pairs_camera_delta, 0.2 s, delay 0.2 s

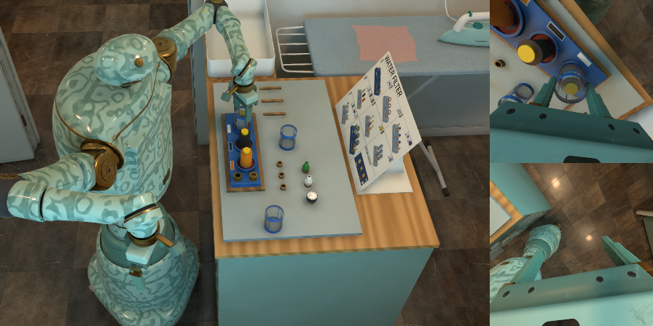R -221 235 1354, -3 65 76, -28 73 -63, 110. L -9 -173 2009, -3 64 77, -56 -64 52, 55. Base. Camera 2427, 3 -64 -77

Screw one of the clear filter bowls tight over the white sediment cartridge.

R: position x=+1 y=+0 z=+0 | L: position x=+2 y=-1 z=+1 rotation rx=-1.4 ry=+36.1 rz=+43.0 grip=-5 | base forward=+0 left=+0 turn_left=+0.0
